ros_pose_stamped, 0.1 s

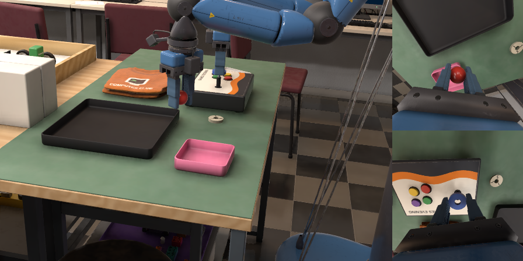R 490 -51 113, -1 0 -100, 0 100 0, 40. L 581 281 123, 0 0 -100, -68 -73 0, 32. Base. Camera 501 1420 528, 3 -92 -39, -100 -5 5
right_pose: {position: {x: 0.4903, y: -0.0515, z: 0.1134}, orientation: {x: 0.000, y: -1.000, z: 0.001, w: 0.003}}
right_gripper: {position: 0.0400}
left_pose: {position: {x: 0.5806, y: 0.2810, z: 0.1228}, orientation: {x: 0.930, y: -0.367, z: 0.001, w: 0.001}}
left_gripper: {position: 0.0325}
base: {forward: 0.0000, left: 0.0000, turn_left: 0.000}

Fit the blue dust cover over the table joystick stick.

right_pose: {position: {x: 0.4895, y: -0.0516, z: 0.0961}, orientation: {x: 0.000, y: -1.000, z: 0.001, w: 0.002}}
right_gripper: {position: 0.0009}
left_pose: {position: {x: 0.5805, y: 0.2809, z: 0.1229}, orientation: {x: 0.930, y: -0.367, z: 0.001, w: 0.001}}
left_gripper: {position: 0.0004}
base: {forward: 0.0000, left: -0.0002, turn_left: 0.000}
